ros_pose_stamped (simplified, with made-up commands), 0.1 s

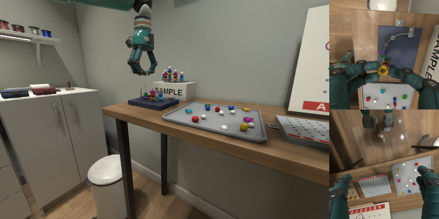R 370 41 1045, 0 0 -100, 0 100 0, 126, tips 0 -75 146, 12 74 147, -12 74 147. L 444 460 922, 1 0 -100, 98 19 1, 15, tips 0 17 129, 12 -16 131, -12 -15 131. Base. Camera 158 66 928, 67 68 -28, 71 -70 0
right_pose: {position: {x: 0.3699, y: 0.0412, z: 1.0450}, orientation: {x: -0.001, y: -1.000, z: -0.001, w: 0.000}}
right_gripper: {position: 0.1261}
right_thumb: {thumb_x: 0.0000, thumb_y: -0.0749, thumb_z: 0.1456}
right_index: {index_x: 0.0115, index_y: 0.0736, index_z: 0.1467}
right_middle: {middle_x: -0.0115, middle_y: 0.0736, middle_z: 0.1467}
left_pose: {position: {x: 0.4438, y: 0.4605, z: 0.9220}, orientation: {x: 0.635, y: 0.772, z: 0.003, w: 0.003}}
left_gripper: {position: 0.0153}
left_thumb: {thumb_x: 0.0000, thumb_y: 0.0171, thumb_z: 0.1292}
left_index: {index_x: 0.0115, index_y: -0.0155, index_z: 0.1310}
left_middle: {middle_x: -0.0115, middle_y: -0.0150, middle_z: 0.1307}
base: {forward: 0.0000, left: 0.0000, turn_left: 0.000}

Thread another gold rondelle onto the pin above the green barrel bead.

right_pose: {position: {x: 0.3698, y: 0.0414, z: 1.0450}, orientation: {x: -0.001, y: -1.000, z: 0.000, w: 0.000}}
left_pose: {position: {x: 0.4431, y: 0.4598, z: 0.9085}, orientation: {x: 0.635, y: 0.773, z: 0.003, w: 0.003}}
left_gripper: {position: 0.0125}
left_thumb: {thumb_x: 0.0000, thumb_y: 0.0160, thumb_z: 0.1286}
left_index: {index_x: 0.0115, index_y: -0.0144, index_z: 0.1301}
left_middle: {middle_x: -0.0115, middle_y: -0.0147, middle_z: 0.1303}
